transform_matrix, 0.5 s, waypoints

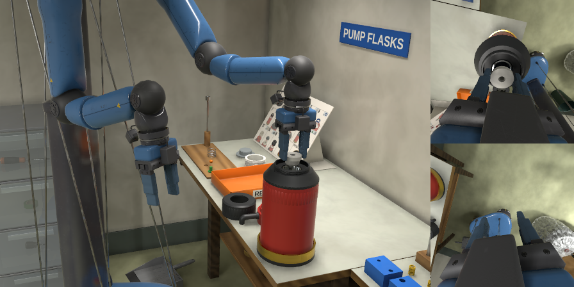R 412 -303 264, 17 -3 -99, -15 -99 0, 60. L 613 26 290, 0 0 -100, -71 -71 0, 47. Base. Camera 949 -1149 735, -41 85 -33, 90 44 2
right matrix: 0.974 -0.152 0.167 0.412 -0.149 -0.988 -0.029 -0.303 0.170 0.003 -0.985 0.264; gripper: 0.060
left matrix: 0.708 -0.707 -0.001 0.613 -0.707 -0.708 -0.002 0.026 0.001 0.002 -1.000 0.290; gripper: 0.047
base: 0.000 0.000 0.000

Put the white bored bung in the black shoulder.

right matrix: 0.974 -0.152 0.167 0.412 -0.149 -0.988 -0.028 -0.303 0.170 0.003 -0.986 0.264
left matrix: 0.708 -0.706 0.000 0.614 -0.706 -0.708 -0.003 0.026 0.002 0.002 -1.000 0.280; gripper: 0.035
